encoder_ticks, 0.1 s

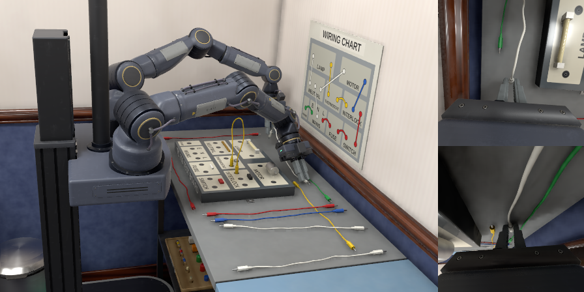R joints -20 91 4 37 -64 80 -57, 641 -69 17, 16 -63 -76, 97 26 0, 11. L joints 21 66 24 50 -33 68 -88, 642 268 63, 0 -21 -98, -100 1 0, 10. Torso joints 534. Base. Camera -104 -1508 750, 27 89 -37, 96 -27 6
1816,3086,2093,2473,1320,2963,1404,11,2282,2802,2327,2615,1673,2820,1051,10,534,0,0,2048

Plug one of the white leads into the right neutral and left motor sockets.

1819,3044,2111,2512,1321,2962,1406,0,2278,2741,2316,2712,1666,2792,1099,0,534,0,0,2048
